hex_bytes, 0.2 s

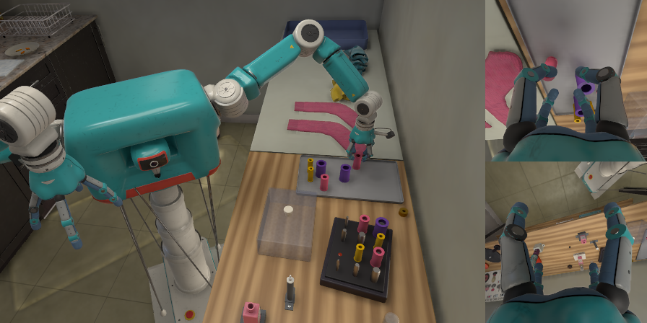R -344 483 435, 0 100 0, 95 0 32, 126, tips 0 -73 123, 72 0 123, 0 72 123, -72 0 123. L 352 870 990, 0 100 0, 41 0 -91, 41, tips 0 28 123, 27 0 123, 0 -27 123, -27 0 123. Base. Camera 969, -5 66 75, 100 8 0

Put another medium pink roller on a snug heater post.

8008008008008008000008008008008008008008008008008008008008C170785C800800800AC5800800800800800800800800800800800800800800800
